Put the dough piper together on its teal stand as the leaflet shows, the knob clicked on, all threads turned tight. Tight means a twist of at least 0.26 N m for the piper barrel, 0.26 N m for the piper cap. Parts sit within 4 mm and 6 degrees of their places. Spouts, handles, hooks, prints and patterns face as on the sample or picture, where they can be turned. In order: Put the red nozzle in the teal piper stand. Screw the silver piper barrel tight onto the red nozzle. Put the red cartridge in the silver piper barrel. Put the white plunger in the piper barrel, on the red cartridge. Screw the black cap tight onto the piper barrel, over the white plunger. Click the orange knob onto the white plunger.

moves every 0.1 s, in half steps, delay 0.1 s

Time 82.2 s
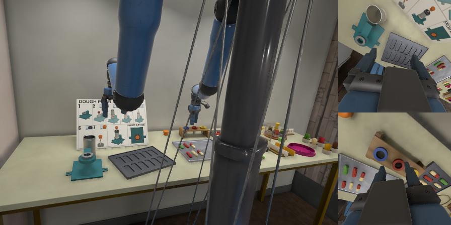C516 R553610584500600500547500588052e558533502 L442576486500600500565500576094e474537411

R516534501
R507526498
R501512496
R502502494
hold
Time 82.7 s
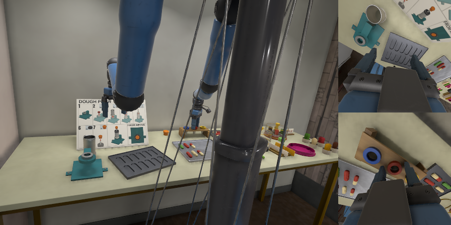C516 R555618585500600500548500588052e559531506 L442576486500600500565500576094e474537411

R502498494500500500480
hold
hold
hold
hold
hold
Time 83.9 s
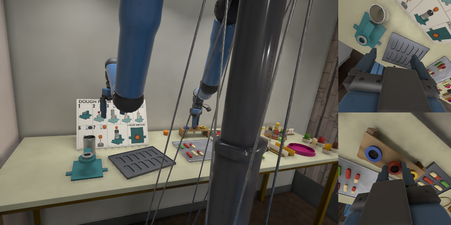C516 R556613584501600500547500588038e559532505 L440577482500600500564500577094e474537409

R493430487499498502500 L462512419500490500500
R486438479499496502500 L458512407500488500500
R466462460500492500500 L455512404499486502497
R448484444500488500500 L455514404499486502494
R436498430500484500500 L456514405500488500500
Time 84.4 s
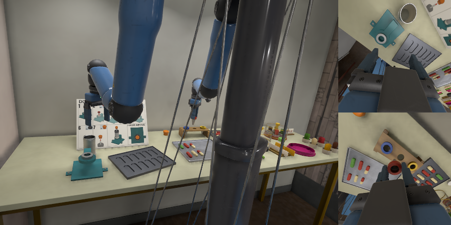C516 R550598578500600500543499590038e558536497 L428580459500600500555500584083e476542395

R430500422500482500500 L455512404500488500497
R427500419497482501500 L455512404497486501500
R427500419497484501500 L455514404497486501500
R428502421499484502500 L454514406499486502500
R428502421499482502500 L454512406499488502495
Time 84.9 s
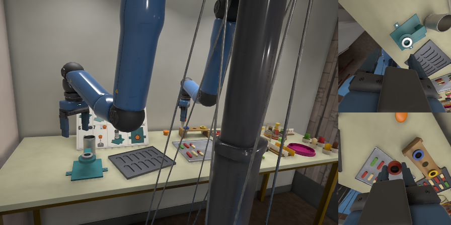C516 R530598558501600500528500596038e554542479 L415583434500600500544500590080e479544383

R428500421500482500500 L455512404500488500500
R428500421500482500500 L456514407500486500500
R426500420499482502500 L460514414497488501500
R426500420499482502500 L466510427497490501497
R428500421499484502500 L476506449
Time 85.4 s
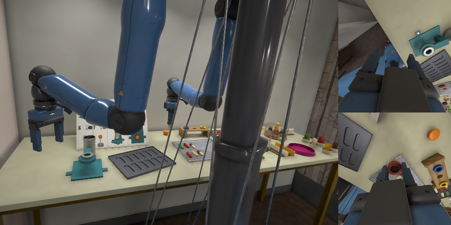C516 R509597536501600501512499599038e554545466 L404586409500600500533500594072e480545379

R428502421497484501500 L487504469499496502500
R428500423497482501500 L494504486
R426500420499482502500 L499502496
R426500420499482502500
R426500420500482500500
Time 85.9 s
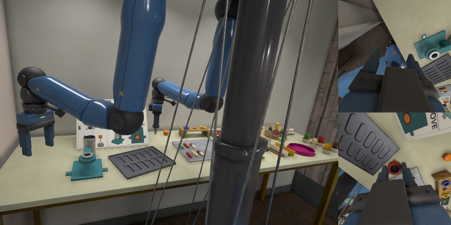C516 R489597515500600501495499600038e555545461 L400586404500600500531500595072e479545378

R426500420498482499500
R424500420497482501500
R424500422499482502500
R426500422499484502500
R426498420499484502500
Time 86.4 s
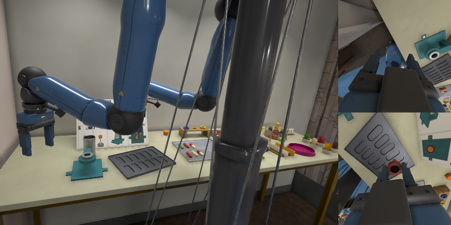C516 R469597493501600501478500598038e548544462 L400586404500600500531500595072e479545378

R424498420499482502500
R424498422500482500500
R424498422498482499500
R426498420497482501500
R428498421499482502500
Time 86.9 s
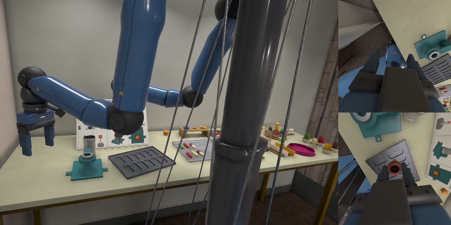C516 R448596472501600500462500593038e532541461 L400586404500600500531500595072e479545378

R426498420499484502500
R428498423500484500500
R436498430500484500500
R448496440499486502500
R465498458499490502500
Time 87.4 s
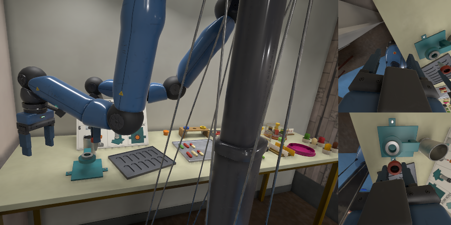C516 R428596452501600500448500586038e513532454 L400586404500600500531500595072e479545378

R481498475
R493498487500498500500
hold
hold
hold
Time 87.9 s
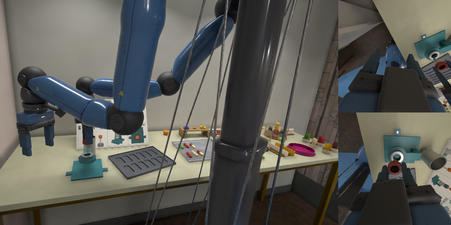C516 R424596447501600500445500584038e507528452 L400586404500600500531500595072e479545378

hold
hold
R504500499 L503502497
R504500501
L503502497
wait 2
R499508504
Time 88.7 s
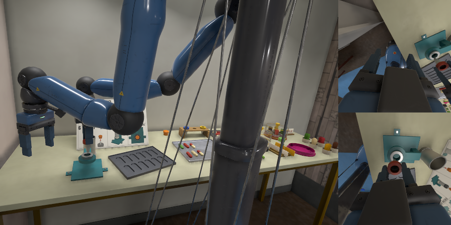C516 R424596447501600500445500584038e507528452 L401587404500600500531500595072e479545378

R496518507
R498532506
R503544503
R506546500
R507540498
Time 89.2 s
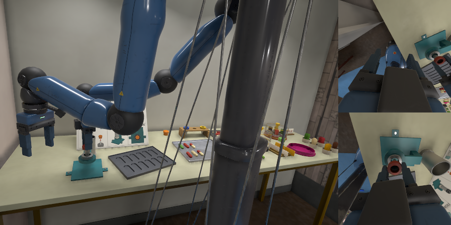C516 R423604449501600500445500584038e504526452 L401587404500600500531500595072e479545378

R507530498
R507518498
R509508499
hold
hold
R508500500500500500516
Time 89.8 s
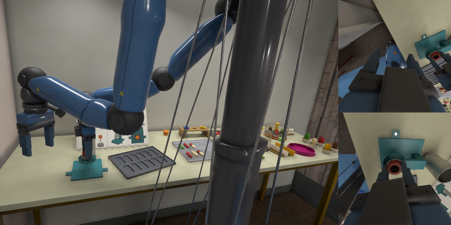C516 R423610448501600500445500584038e501524452 L401587404500600500531500595072e479545378

hold
hold
hold
R509498499
hold
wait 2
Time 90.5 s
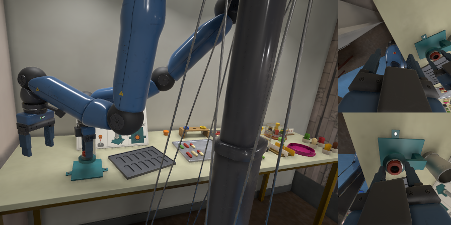C516 R423611449501600500445500584054e501524452 L401587404500600500531500595072e479545378

R507486498
R506476500 L503502499500498500500
R511464505499502502500 L504504508500492500500
R519460514499506504497 L507504519500482500500
R537472530496514505500 L511506539500466500500
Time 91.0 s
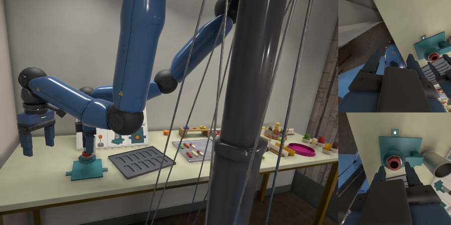C516 R424605449500600500446500584054e504526452 L401587405500600500526500596072e479545378

R552488548496522507500 L513510560500450500500
R565500560495526511495 L515514580500436500500
R571506566494528513494 L517516593500424500500
R573508569496530511500 L520516598502418501500
R573508569496532511496 L519516600502416501500
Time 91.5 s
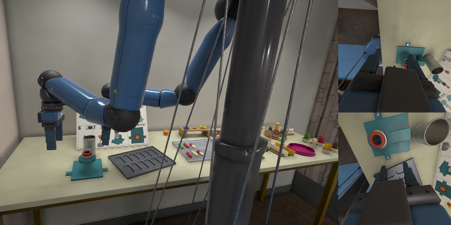C516 R439602465490599496466500594045e525539458 L404590425500600499470501595072e476544382

R573506569498530514500 L520518598502416501500
R573506569498530512497 L520516598502416501500
R572506571498530512500 L520516598502416501500
R572506571500530513497 L519516600502416501500
R572506571502532513500 L519516600502416501500
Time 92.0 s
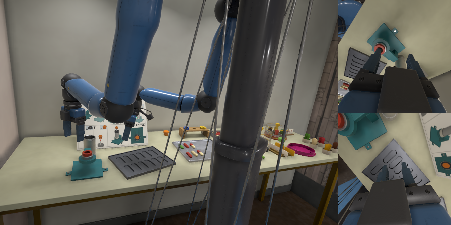C516 R458604485477597498495501600035e549545460 L409595453500600499411500546072e470541393

R570504570502530513500 L518514596502418501500
R564504562503526511500 L518512583502428501500
R553504550501522509500 L515510567502442501500
R537504535502516507500 L509508545500460500500
R523504520503510503497 L507504525500476500500
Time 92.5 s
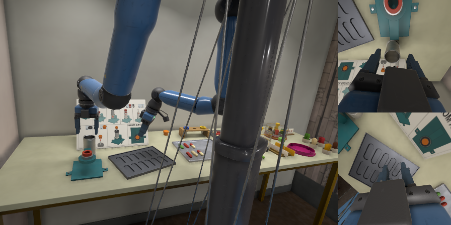C516 R475604502467594506519501598035e565545454 L413599476500600499402500482072e464535408

R510502507502504501500 L503502509502488501500
L502500501
hold
hold
hold
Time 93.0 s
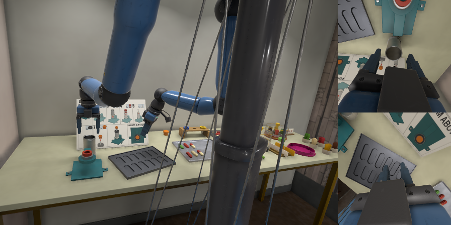C516 R476604504467594508522500598032e566545453 L413599479500600500403500474072e463534411

hold
L501506503
L500514506
L500526508
L501536509
L503540505
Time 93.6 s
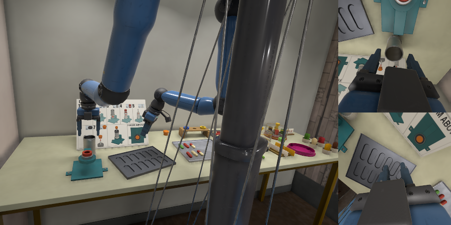C516 R476604504467594508522500598032e566545453 L412603481500600500403500474072e462533413

L503538497
L504528495
L504518495
hold
hold
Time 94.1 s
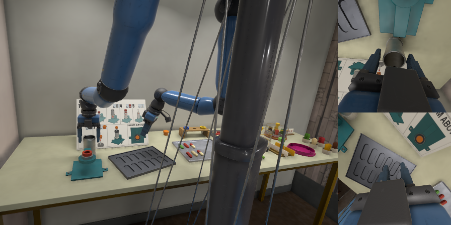C516 R476604504467594508522500598032e566545453 L412612482500600500403500474072e461531415

L505500497500500500475
hold
L503498497
hold
hold
